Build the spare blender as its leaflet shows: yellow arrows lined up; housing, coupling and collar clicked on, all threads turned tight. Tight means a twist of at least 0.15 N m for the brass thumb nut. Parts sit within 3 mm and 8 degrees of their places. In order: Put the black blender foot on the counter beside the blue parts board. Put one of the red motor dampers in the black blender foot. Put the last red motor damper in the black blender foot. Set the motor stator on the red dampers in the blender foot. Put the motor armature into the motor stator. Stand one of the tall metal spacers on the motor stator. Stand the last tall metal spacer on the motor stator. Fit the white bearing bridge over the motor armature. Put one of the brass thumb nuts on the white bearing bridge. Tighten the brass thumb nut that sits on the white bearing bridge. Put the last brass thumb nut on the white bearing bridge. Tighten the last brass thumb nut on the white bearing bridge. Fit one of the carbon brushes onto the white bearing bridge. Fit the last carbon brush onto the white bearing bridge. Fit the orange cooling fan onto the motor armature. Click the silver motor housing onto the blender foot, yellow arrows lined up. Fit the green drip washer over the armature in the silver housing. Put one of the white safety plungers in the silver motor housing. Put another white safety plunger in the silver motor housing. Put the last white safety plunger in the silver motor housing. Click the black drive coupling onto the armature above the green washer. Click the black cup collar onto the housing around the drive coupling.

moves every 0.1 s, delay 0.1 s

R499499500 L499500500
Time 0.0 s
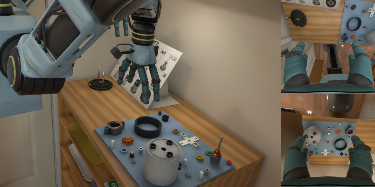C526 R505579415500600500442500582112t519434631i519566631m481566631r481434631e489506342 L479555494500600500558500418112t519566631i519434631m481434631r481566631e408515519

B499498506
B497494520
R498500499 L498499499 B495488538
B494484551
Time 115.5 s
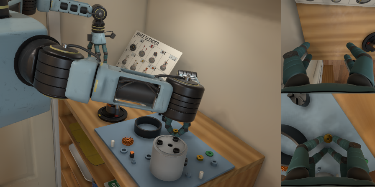C526 R548640454500600500599500483017t518484631i519517631m481504631r481493631e529568382 L458606548500600500552500414091t518553631i519446631m481447631r481553631e387542517

hold
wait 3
R499490500
R498480500
R496471502
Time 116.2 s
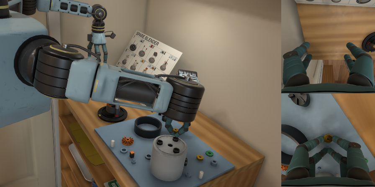C526 R548638454500600500599500483017t518484630i519517631m481504631r481493631e529567381 L458606548500600500552500414091t518553631i519446631m481447631r481553631e387542517

R491467504500502500500
R480466511500507500500
R468468517500513501500e501487513
R457471525499520501500
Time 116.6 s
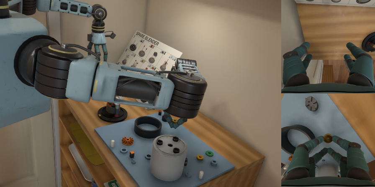C526 R545629456500600500598500479017t518484630i519517631m481504631r481493631e529564381 L458606548500600500552500414091t518553631i519446631m481447631r481553631e387542517

R449474529499526500500
R444476532499531500500
R442477533500534500500
R441477533500536500500
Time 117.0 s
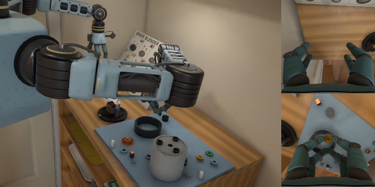C526 R528620465500600500588500452017t518484630i519516631m481504631r481493631e529561387 L458606548500600500552500414091t518553631i519446631m481447631r481553631e387542517

R441478533500538500500
R441478533500539500500
R442479534500540500500
R441481534500539500500
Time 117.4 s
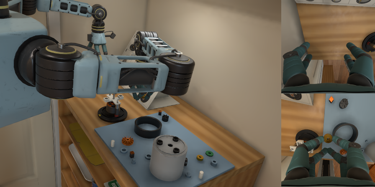C526 R509613476500600500560500420017t518484630i519516631m481504631r481493631e526559399 L458606548500600500552500414091t518553631i519446631m481447631r481553631e387542517

R441485534501537500500
R442490533501534500500
R444494531501530500500
R452496526500524500500
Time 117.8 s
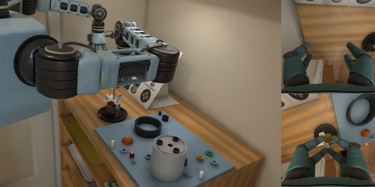C526 R490609487500600500523500403017t518484630i519516631m481504631r481493631e518557413 L458606548500600500552499414091t518553631i519446631m481447631r481553631e387542517

R460499521501518500500
R471505515501512500500
R481513510501508500500
R490519505501505501500
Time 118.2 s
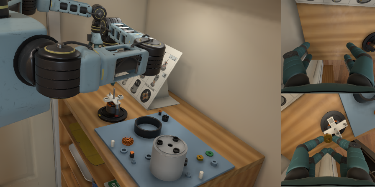C526 R476610494500600500502500400017t518484630i519516631m481504631r481493631e508558424 L457606548500600499552499414091t518553631i519446631m481447631r481553631e387542517

R495521501
R498516499
hold
hold
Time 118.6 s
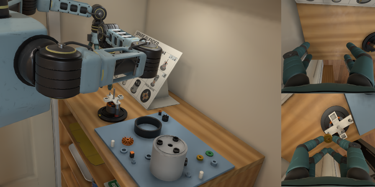C526 R475616494499600500500500400017t518484630i519516631m481504631r481493631e508560425 L458606548500600499551499414091t518553631i519446631m481447631r481553631e387542517

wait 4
R500499498
R501499497
hold
hold
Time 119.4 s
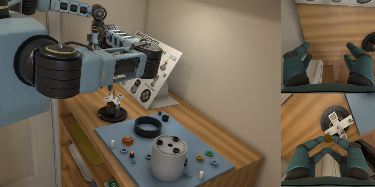C526 R475616494499600500500500400017t518484630i519516631m481504631r481493631e508561424 L457606548500600499552499414091t518553631i519446631m481447631r481553631e387542517

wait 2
R500502499
R500505499500500501500
R500507499
R500508498500500502500
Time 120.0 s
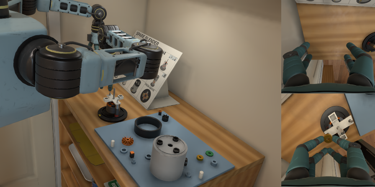C526 R475617494499600500500500400017t518484630i519516631m481504631r481493631e508561424 L457606548500600499552499414091t518553631i519446631m481447631r481553631e387542517

R500508498
R500508498
R500509499
R500509499
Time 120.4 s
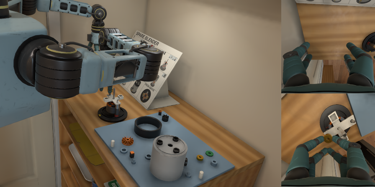C526 R475620494497600500500500400017t518484630i519516631m481504631r481493631e508563424 L458606548500600499552499414091t518553631i519446631m481447631r481553631e387542517

hold
R500503498
hold
hold
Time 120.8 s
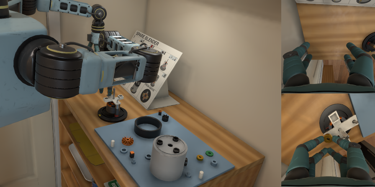C526 R475622494497600500500500400017t518484630i519517631m481504631r481493631e508564424 L457606548500600499552499414091t518553631i519446631m481447631r481553631e387542517

hold
R499499500500510499500
R500499502500521499500i500482492
R501499505500539498500
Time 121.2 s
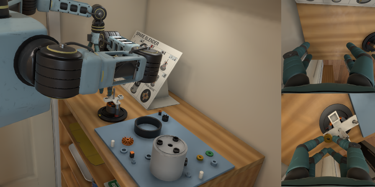C526 R475622494498600500498500400016t518484630i519516631m481504631r481493631e508564424 L458606548500600499552499414091t518553631i519446631m481447631r481553631e387542517

R502499507500553498500
R504499508499563498500
R506499507499567499500
R508499506500569499500
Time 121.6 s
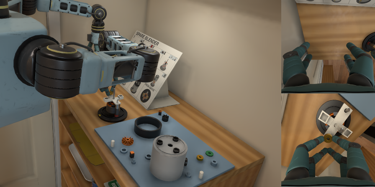C526 R476622497500600500441500419016t518484630i519516631m481504631r481493631e505564426 L457606548500600500552499414091t518553631i519446631m481447631r481553631e387542517

R509499504500569499500
R510498502500570499500
R511498500500570499500
R511498498500570499500
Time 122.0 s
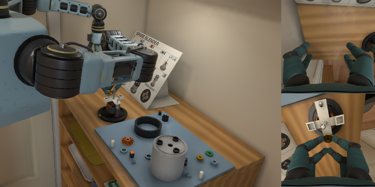C526 R479622499500600500403500474016t518484631i519516631m481504631r481493631e505564426 L458606548500600499551499414091t518553631i519446631m481447631r481553631e387542517

R510499496500566500500
R507499496500548500500
R504498497500527500500
R501498498
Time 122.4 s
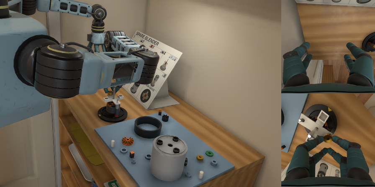C526 R482622498500600500411500545016t518483631i519516631m481504631r481493631e506565425 L457606548500600499552499414091t518553631i519446631m481447631r481553631e387542517

hold
hold
hold
R496498501500476500500t500505499i500491497m500492497r500508497
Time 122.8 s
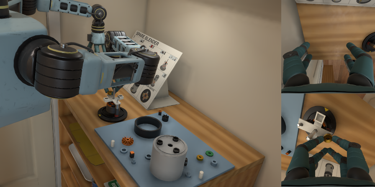C526 R482622498500600500415500553016t518483631i519516631m481504631r481493631e506566425 L458606548500600499552499414091t518553631i519446631m481447631r481553631e387542517

R492499502500451500500t500499500i500499500m500501500r500501500
R489499501500432500500t500498500i500502500m500502500r500498500
R488499499500425501500t500496500i500504500m500504500r500496500
R488499497500423501500i500504499m500503499r500496499
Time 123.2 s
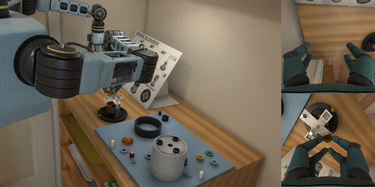C526 R480622499500600500400500504021t518481631i519518631m481506631r481491631e505564426 L457606548500600499552499414091t518553631i519446631m481447631r481553631e387542517

R488499494500422501500
R490499492500422500500t500501500i500499500m500511500r500492500
R491499489500422500500t500503499
R493500487500422500500t500502500
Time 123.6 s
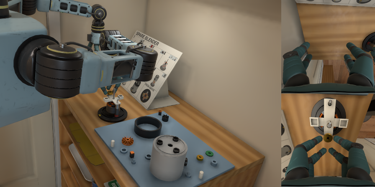C526 R477622498500600500425500434026t518479631i519521631m481510631r481487630e505564426 L457606548500600499552499414091t518553631i519446631m481447631r481553631e387542517

R496500487500425501500m500505500
R498499490500446501500
R499499494500469501500m500501500
R500499497500488500500
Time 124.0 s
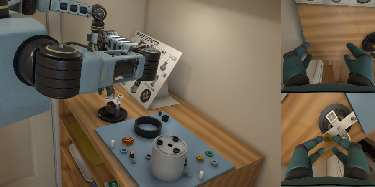C526 R475622494500600500501500400022t518481631i519519631m481519631r481481631e508563424 L457606548500600499552499414091t518553631i519446631m481447631r481553631e387542517

R500500498
hold
hold
R500499498500502500500t500502499i500497499m500498499r500502499
R500499499500507500500t500505499i500492498m500492498r500508498
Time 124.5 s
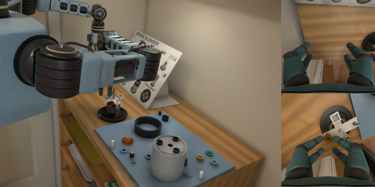C526 R475622494500600500507500400022t518481631i519519631m481519631r481481631e508563424 L457606548500600499552499414091t518553631i519446631m481447631r481553631e387542517

R500499503500527500500t500509497i500486495m500487495r500513495
R501500507500549500500t500510497i500484494m500485495r500515495
R504500509500566500500
R506499509501574499500t500510497i500484494m500493498
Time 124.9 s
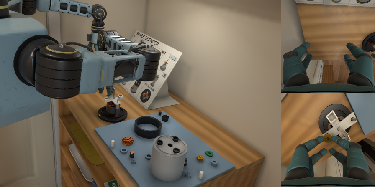C526 R475622495500600499483499401017t518483630i519517631m481508627r481492627e507563425 L458606548500600499552499414091t518553631i519446631m481447631r481553631e387542517

R508499507501576499500r500505498
R510499506500577499500
R511500503500577500500
R512499501500577500500
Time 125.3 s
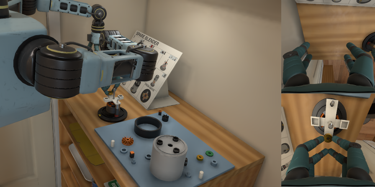C526 R478622498500600500410500456017t518484631i519516631m481506627r481494627e505564427 L457606548500600499552499414091t518553631i519446631m481447631r481553631e387542517

R512499498500577499500
R511499496500573499500
R508500495500553499500
R504500496500530500500
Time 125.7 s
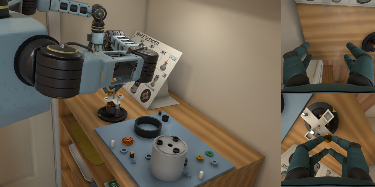C526 R482622498500600500407500538017t518484631i519516631m481506627r481494627e506565425 L458606548500600499552499414091t518553631i519446631m481447631r481553631e387542517

hold
hold
hold
hold
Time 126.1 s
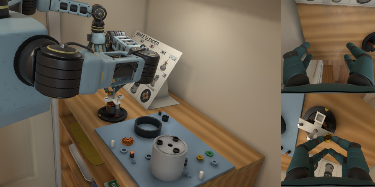C526 R482622498500600499415500553017t518484631i519516631m481506627r481494627e506565425 L457606548500600499552499414091t518553631i519446631m481447631r481553631e387542517

R496499500501476500500t500505498i500492497m500498499r500503499
R492499502501451500500t500499500i500499500m500499500r500499500
R489499501501432500500t500498500i500502500m500502500r500498500
R488499499500425500500t500498500i500502500m500502500r500498500
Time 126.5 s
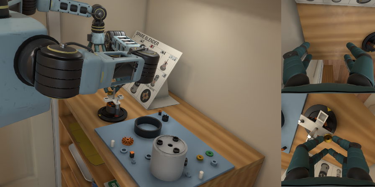C526 R481622499500600500403500525019t518482631i519517631m481507628r481493628e506564426 L458606548500600499552499414091t518553631i519446631m481447631r481553631e387542517

R488499497500423500500
R488499495500422500500
R489499492500422500500i500499500
R491500489500422500500t500501500m500505501r500495501
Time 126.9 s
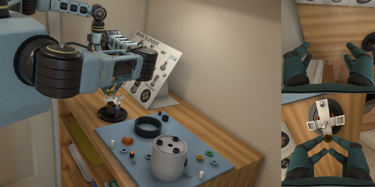C526 R477622498500600500418500443022t518481631i519519631m481508628r481491627e505563426 L457606548500600499552499414091t518553631i519446631m481447631r481553631e387542517

R494500488500422501500
R496500487500426501500
R498499490500446500500
R500499493500469500500
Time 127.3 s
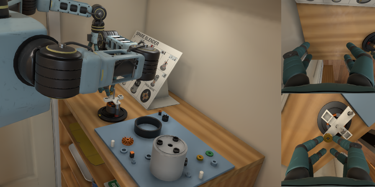C526 R475622495500600500480500402021t518481631i519519631m481512629r481487628e507563425 L457606548500600499552499414091t518553631i519446631m481447631r481553631e387542517

hold
hold
hold
hold
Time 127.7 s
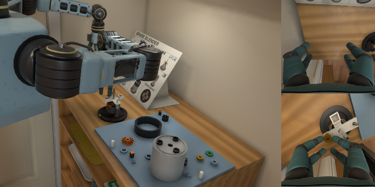C526 R475622494500600500507500400021t518481631i519518631m481513629r481487628e508562424 L457606548500600499552499414091t518553631i519446631m481447631r481553631e387542517

hold
R500500499500502500500t500501500i500497499m500502502r500497502
R500500500500508500500t500506498i500491497m500496500r500503500
R500500503500528500500t500510497i500485495m500490497r500510497
R501499507500550500500t500510496i500484494m500488495r500512495
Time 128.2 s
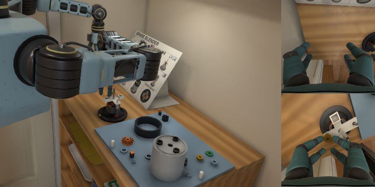C526 R475622494500600500502500400018t518483630i519517631m481512629r481487629e507563425 L457606548500600499552499414091t518553631i519446631m481447631r481553631e387542517

R503499509500566500500t501510497i500484494m500490496r500510496
R506499509500573499500i500484494r500506498
R508499508501576499500
R510499506501577499500
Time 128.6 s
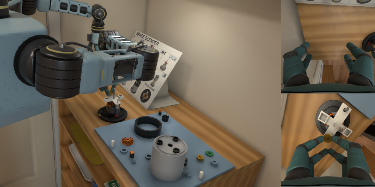C526 R476622497500600500445499416017t519484630i519516630m481506627r481493627e506563426 L457606548500600499552499414091t518553631i519446631m481447631r481553631e387542517

R511499503501577500500
R512499501500577500500
R512500498500577500500
R511499496500573500500
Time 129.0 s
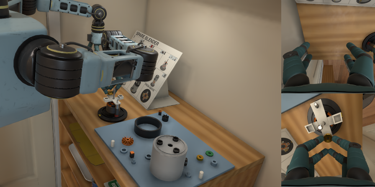C526 R480622499500600500400500498017t519483631i519516631m481506627r481494627e505564426 L458606548500600499552499414091t518553631i519446631m481447631r481553631e387542517

R508499495500553500500
R504499496500530500500
hold
hold
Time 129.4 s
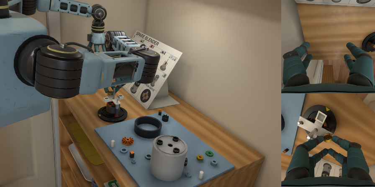C526 R482622498500600500414500552017t519483631i519516631m481506627r481494627e507565425 L458606548500600499552499414091t518553631i519446631m481447631r481553631e387542517

hold
hold
R496499500500476500500t500505498i500492497m500497499r500503499
R492499501500451500500t500499500i500499500m500499500r500499500
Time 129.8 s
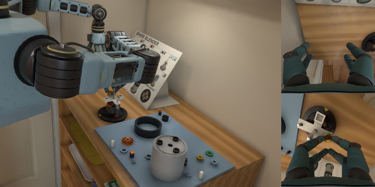C526 R482622498500600500415500552017t519483631i519516631m481506627r481494627e506565425 L458606548500600499552499414091t518553631i519446631m481447631r481553631e387542517

R489499501500432500500t500498500i500502500m500502500r500498500
R488499499500425500500t500498500i500502500m500502500r500498500
R488499497500423500500
R488500495500422500500
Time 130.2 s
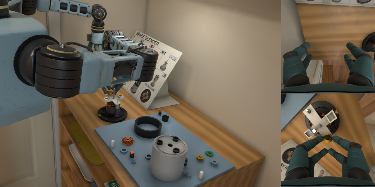C526 R479622499500600500400500494021t519481631i519518631m481508628r481492628e505564426 L457606548500600499552499414091t518553631i519446631m481447631r481553631e387542517

R489500492500422500500i500499500m500502500r500498500
R491500490500422501500t500501500m500505501r500495501
R494499488500422501500i500499500
R496499487500426501500
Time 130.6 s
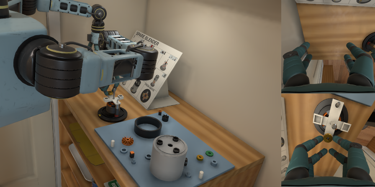C526 R476622496500600500450500413021t519481631i519518631m481511628r481489628e506563426 L457606548500600499551499414091t518553631i519446631m481447631r481553631e387542517

R498499490500446500500
R500499493500469500500
hold
hold
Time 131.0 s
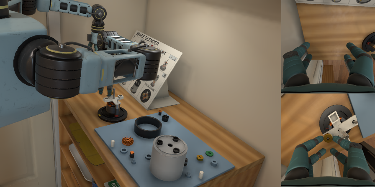C526 R475622494500600500503500400021t519481631i519519631m481513629r481487628e508562425 L457606548500600499552499414091t518553631i519446631m481447631r481553631e387542517

hold
hold
R499500499500502500500t500501500i500497499m500502502r500497502
R499500500500508500500t500505498i500491497m500496500r500503500
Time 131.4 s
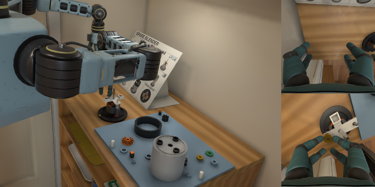C526 R475622494500600500507500400021t519481631i519518631m481513629r481486629e508562424 L457606548500600499552499414091t518553631i519446631m481447631r481553631e387542517

R500500503501528500500t500509497i500485495m500490497r500510497
R502499507501550500500t500510496i500484494m500488495r500512495
R504499509500566500500t500510497i500484494m500490496r500510496
R506499509500573500500
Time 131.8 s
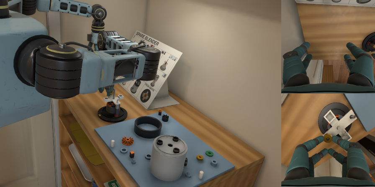C526 R475622495500600500473500404017t519483630i519516630m481506627r481493627e507562425 L458606548500600500552499414091t518553631i519446631m481447631r481553631e387542517

R508500508500576499500m500495498
R510500506500577499500
R511499503500577499500
R512499501501577500500
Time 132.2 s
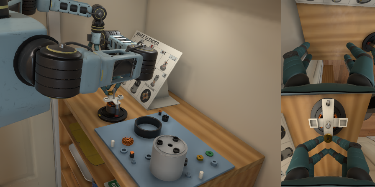C526 R478622498500600500410500457017t519484630i519516630m481506627r481493627e505563427 L457606548500600499552499414091t518553631i519446631m481447631r481553631e387542517

R512499498501577500500
R511499496501573500500e503507497
R508499496500553500500
R504500497500530500500
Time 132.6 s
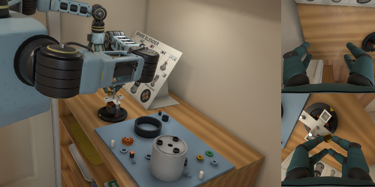C526 R482622498500600500410500544017t519483630i519516630m481506627r481493627e506565425 L458606548500600499552499414091t518553631i519446631m481447631r481553631e387542517

hold
R500499498
hold
hold
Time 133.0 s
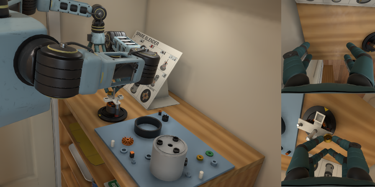C526 R482622498500600500415500553017t519483630i519516630m481506627r481493627e506565425 L458606548500600499552499414091t518553631i519446631m481447631r481553631e387542517

hold
R496499500500475500500t500505498i500492497m500498499r500503499
R492499502500451500500t500499500i500499500m500501500r500501500
R489499501500432500500t500498500i500502500m500502500r500498500
R488500499500425500500
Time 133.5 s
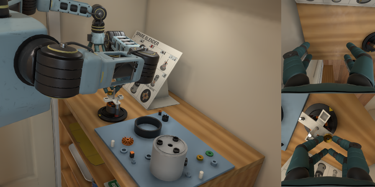C526 R480622499500600500401500515020t519481631i519517631m481507628r481493627e505565426 L457606548500600499552499414091t518553631i519446631m481447631r481553631e387542517

R488500496500423500500
R488500494500422500500
R489499492500422500500
R491499490500422500500
